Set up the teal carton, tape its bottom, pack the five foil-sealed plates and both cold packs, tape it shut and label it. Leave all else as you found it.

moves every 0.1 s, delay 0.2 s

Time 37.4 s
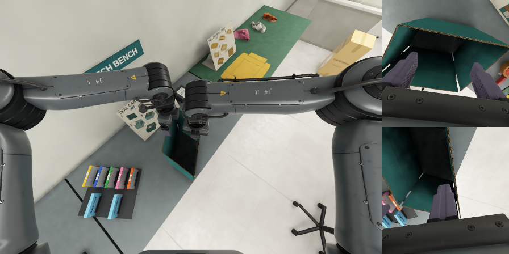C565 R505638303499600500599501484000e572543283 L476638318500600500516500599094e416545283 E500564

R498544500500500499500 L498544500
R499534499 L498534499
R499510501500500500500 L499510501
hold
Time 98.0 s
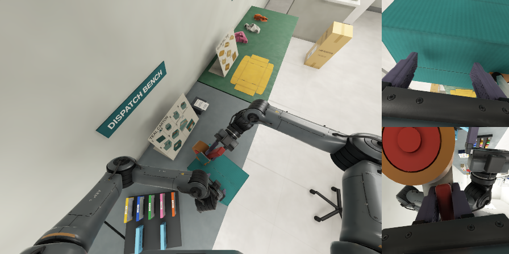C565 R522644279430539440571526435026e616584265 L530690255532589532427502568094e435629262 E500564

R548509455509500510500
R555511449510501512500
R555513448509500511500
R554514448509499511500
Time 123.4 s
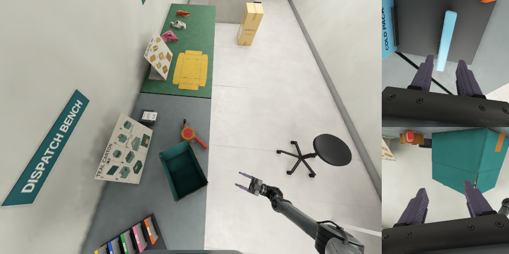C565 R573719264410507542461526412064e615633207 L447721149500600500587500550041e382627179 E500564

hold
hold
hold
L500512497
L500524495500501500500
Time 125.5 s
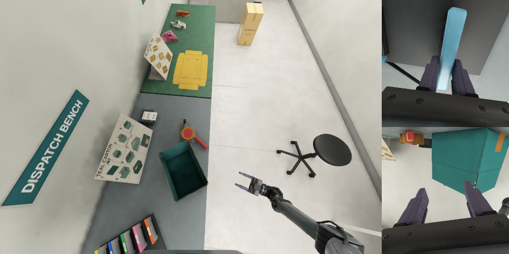C565 R573719264410507542461526412064e615633207 L447736147500600500588500548026e386631180 E500564

L500500500500500500497
hold
L500500500500500500497
hold
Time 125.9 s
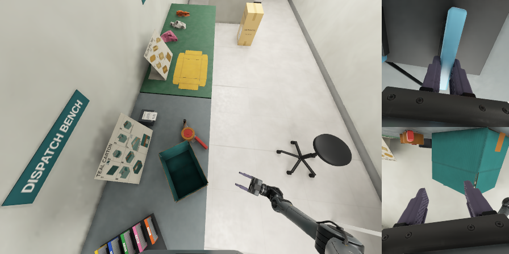C565 R573719264410507542461526412064e615633207 L447736147500600500588500548020e386631179 E500564

L500500500500500500497
L500498500
L500489500
L501477500
L510462499501501498500
L521450501502501495500
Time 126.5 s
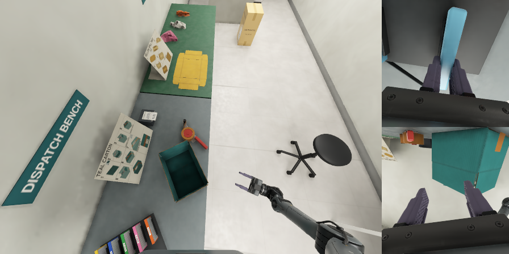C565 R573719264410507542461526412064e615633207 L447733148500600500588500548020e384629179 E500564

L527448508501501493500
L529452517500502492500e496493494
L530463531500507492500e495496501
L531475543500514492500
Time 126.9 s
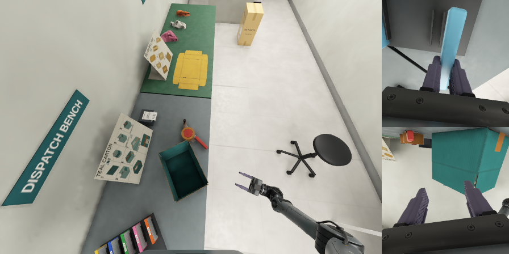C565 R573719263410507542461526412064e615633207 L456712150508600500588492547020e382626177 E500564

L531483552500522491500
L528486551500526490500
L520488539501522491500
L512491527501516493500
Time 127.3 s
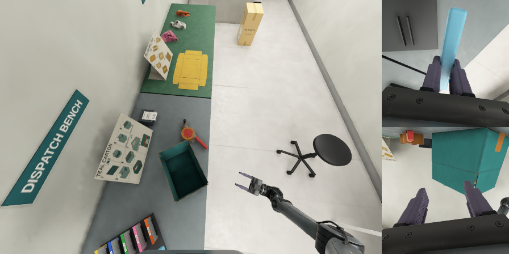C565 R573719264410507542461526412064e615633207 L471700172523597494596479518020e379627189 E500564

L510493521500513493500
L510493522500512493500
L509492522500512494500e493493531
L508492521499512493500e497496538
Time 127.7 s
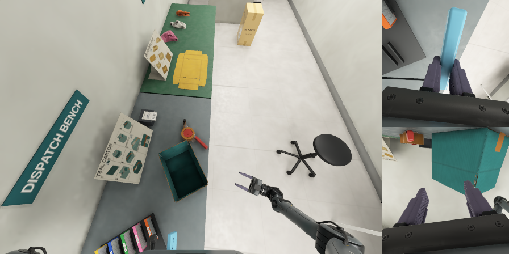C565 R573719264410507542461526412064e615633207 L477697183531595489595469496020e373623200 E500564

L507492523499513493500e500499540
L505492522500513493500e504500536
L507491524500514492500e506499533
L509486534501520489500e507496539
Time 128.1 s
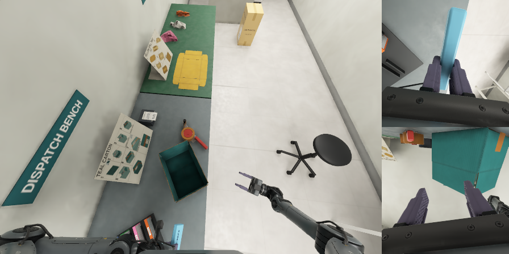C565 R573718264410507542461526412064e615633207 L480693193538591483588459478020e374622216 E500564

L509481546502525485500
L507478553504526485500
L506476555506526486500
L504476556509524488500
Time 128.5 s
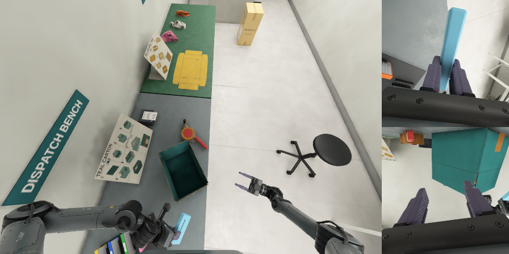C565 R573719264410507542461526412064e615633207 L483687208547584472569446452020e376618233 E500564

L502477557512522490500
L500481558515520494500
L499485561517518498500
L497490562518514504500
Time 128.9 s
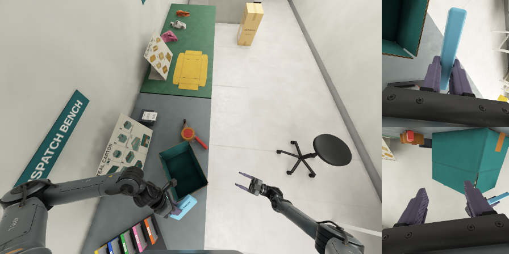C565 R573719264410507542461526412064e615633207 L485676233549581467537447424020e379611248 E500564

L495494563519510510500e522481538
L495497564518503516500e529468547
L493502564516496520500e537457551
L490515555517492523500e546460547
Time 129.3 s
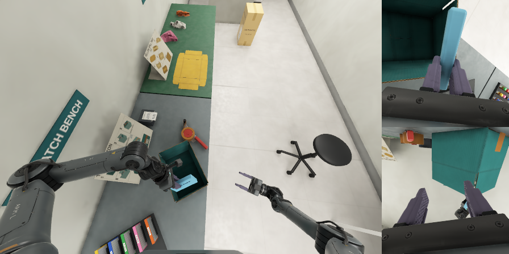C565 R573719264410507542461526412064e615633207 L483673261535592483524473407020e389601265 E500564

L487529544518491524500e554470539
L486541528515492520500e550490525
L486550516511494514500e537514509
L489557509506497507500e520528497
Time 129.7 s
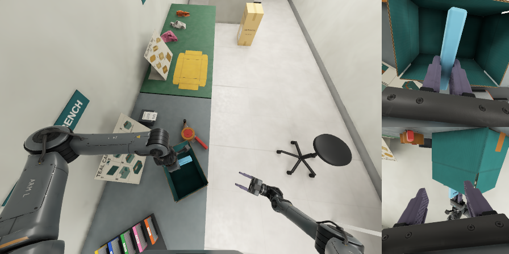C565 R573719264410507542461526412064e615633207 L479682284502599510538508408020e411589282 E500564

L494560508502499502500e507535489
L495561509
L495562508
L494561509
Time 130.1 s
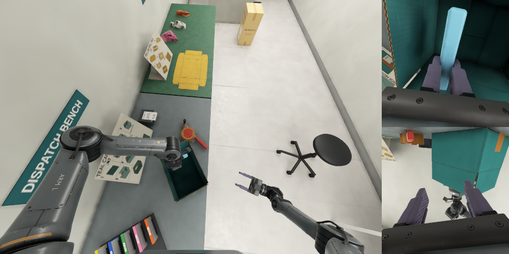C565 R573719264410507542461526412064e615633207 L475707289492598517540519410020e417602279 E500564

L494557509
L496539505
L500520500
L500510498
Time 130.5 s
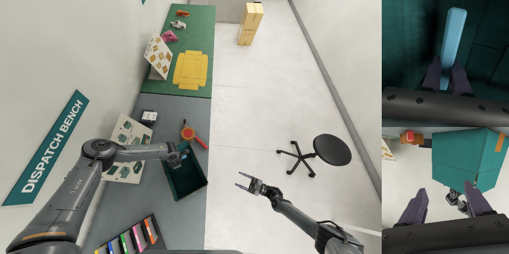C565 R573719264410507542461526412064e615633207 L472732294492598517540519410020e423613274 E500564

L500507498500500500506
hold
hold
hold
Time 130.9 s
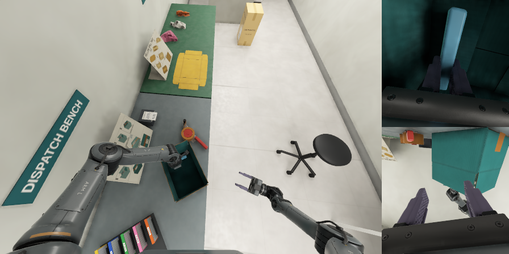C565 R573719264410507542461526412064e615633207 L472736294492598517540519410020e425615273 E500564

hold
hold
hold
hold
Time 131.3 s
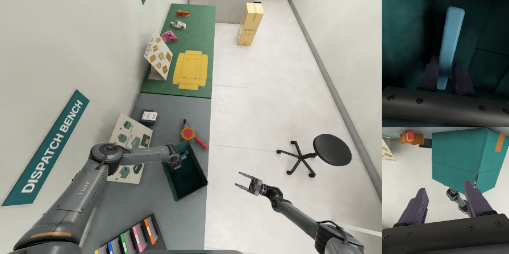C565 R573719264410507542461526412064e615633207 L472736294492598517540519410026e424615273 E500564

hold
hold
L501500499
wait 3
L503474495500500499500
L507448491500499499500
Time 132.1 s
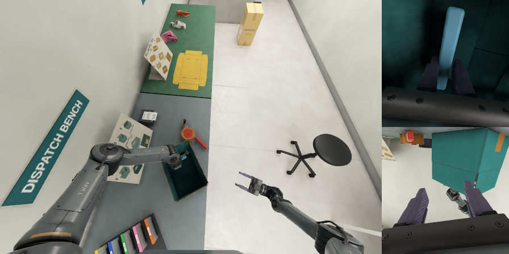C565 R573719264410507542461526412064e615633207 L473736294492598517540519410026e425615273 E500564

L509439492501498498500
L512440490501497498500
L512440489500496498500
L512441487500496497500e495475510
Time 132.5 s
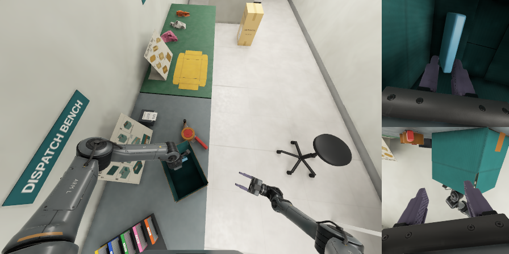C565 R573719264410507542461526412064e615633207 L476715290494598518542519411026e416604277 E500564

L507447477500496497500e500467513
L501457465499496498500e505461515
L493475452498496498500e503476508
L487492443497494497500e501489503
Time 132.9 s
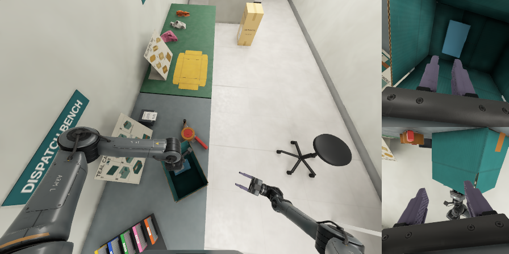C565 R573719264410507542461526412064e615633207 L480688279498598518549516414026e416590283 E500564

L485502438495489497500e501502500
L484506439494484496503e497515494
L484511439494479496500e493525491
L483514440493476496505
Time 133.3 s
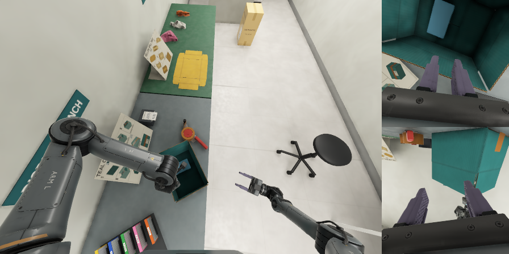C565 R573719264410507542461526412064e615633207 L473687253501599512563508423026e415591282 E500564

L483518442492475496500
L482520443492475497500
L482520443492475498500e465537463
L482520444492476498505e452533451
